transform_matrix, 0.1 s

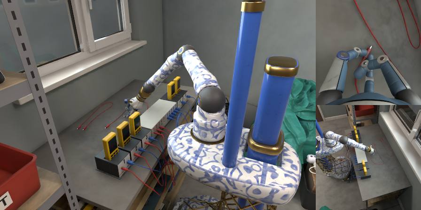R 642 -190 775, 57 23 -79, 52 -85 12, 12, tips 0 -11 142, -18 -11 95, -5 8 146. Base. Camera -129 816 1501, 42 -78 -47, -89 -46 -4
matrix: 0.640 0.518 0.567 0.642 0.477 -0.847 0.235 -0.190 0.602 0.120 -0.790 0.775; gripper: 0.012; thumb: 0.000 -0.011 0.142; index: -0.018 -0.011 0.095; middle: -0.005 0.008 0.146
base: 0.000 0.000 0.000

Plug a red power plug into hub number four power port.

matrix: 0.641 0.518 0.567 0.642 0.477 -0.847 0.234 -0.190 0.601 0.121 -0.790 0.774; gripper: 0.009; thumb: 0.000 0.013 0.128; middle: -0.003 -0.007 0.141
